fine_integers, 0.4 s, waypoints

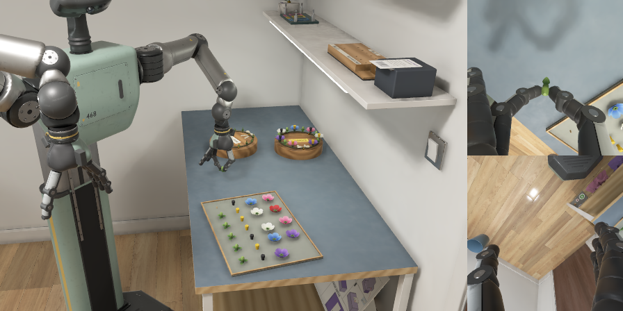R 420 -325 393, 0 0 -100, 0 100 0, 126, tips 0 -75 145, 23 74 147, 0 74 147, -23 74 147. L 222 451 80, 0 -1 -100, 100 9 0, 7, tips 0 13 145, 23 -88 141, 0 -12 146, -23 -90 140. Base. Camera 1249 -820 944, -54 71 -45, 80 60 -1
42029,-32483,39325,1,-31392,-17,12610,0,-7530,14509,2303,7362,14674,0,7362,14674,-2303,7362,14674,22194,45141,8025,21179,23139,-41,709,0,1324,14469,2303,-8818,14061,0,-1155,14617,-2303,-8959,13967,0,0,0

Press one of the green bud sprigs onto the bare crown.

42022,-32469,39335,8,-31408,-8,12610,0,-7528,14510,2303,7360,14675,0,7360,14675,-2303,7360,14675,16794,53889,9030,15966,27058,-85,0,0,509,14163,2303,-8783,14053,0,56,14110,-2303,-8923,14009,-3,-3,-1
